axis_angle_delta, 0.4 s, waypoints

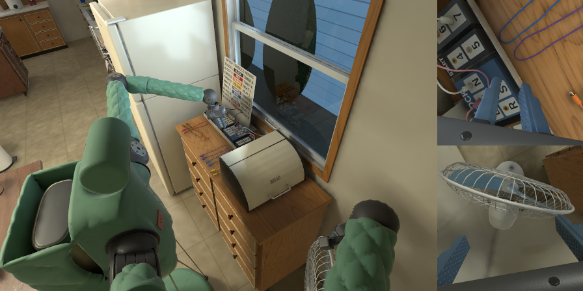R 621 -394 429, 0 0 -100, 0 100 0, 110. L 569 611 154, 21 -19 -96, -80 53 -28, 24. Base. Camera 279 -584 1142, 15 72 -68, 95 -29 -9

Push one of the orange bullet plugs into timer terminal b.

right position: 0.0 0.0 0.0
left position: -6.1 7.3 -2.9; rotation: -0.70 0.52 0.49 25.8
base: 0.0 0.0 0.0
